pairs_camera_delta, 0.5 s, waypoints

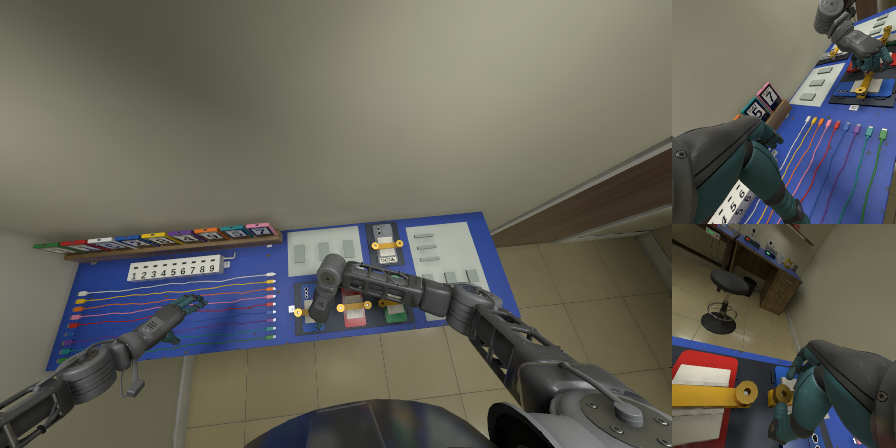R -38 297 772, 0 37 93, -38 86 -35, 22, tips 17 21 106, 17 73 107, 6 43 73, -10 41 64. L -423 283 650, 0 37 93, -44 84 -33, 96, tips 15 12 123, 21 -106 124, 4 -106 125, -13 -107 122. Base. Head -9 69. Camera 864, 0 -36 -93

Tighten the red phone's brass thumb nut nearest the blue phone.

R: position x=+36 y=-8 z=-9 rotation rx=+0.1 ry=-4.9 rz=-12.4 thumb thumb_x=+0 thumb_y=+0 thumb_z=+0 index index_x=+0 index_y=+1 index_z=+0 middle middle_x=+0 middle_y=+0 middle_z=+0 ring ring_x=+0 ring_y=+0 ring_z=+0 | L: position x=+0 y=+1 z=+0 | base forward=+0 left=+0 turn_left=+0.0 | head pan=-0.1 tilt=+0.0
